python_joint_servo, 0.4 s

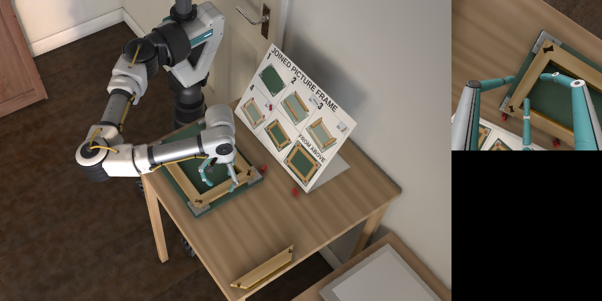R joints 89 55 -73 116 -91 100 64, 460 -183 915, 5 2 -100, -100 8 -5, 63, tips 0 -35 199, 37 20 200, -32 18 199. Torso joints 268. Base. Camera 1176 -745 2322, -46 37 -81, 61 79 1
arm.servo_j([1.554, 0.967, -1.268, 2.019, -1.592, 1.741, 1.111])
arm.gripper.move(0.063)
arm.move_thumb(0.000, -0.035, 0.199)
arm.move_index(0.037, 0.020, 0.200)
arm.move_middle(-0.032, 0.018, 0.199)
torso.move(0.268)
base.move(0.000, 0.000, 0.000)

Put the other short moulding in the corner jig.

arm.servo_j([1.593, 0.903, -1.255, 1.766, -1.670, 1.743, 0.915])
arm.gripper.move(0.059)
arm.move_index(0.031, 0.017, 0.200)
arm.move_middle(-0.031, 0.018, 0.199)
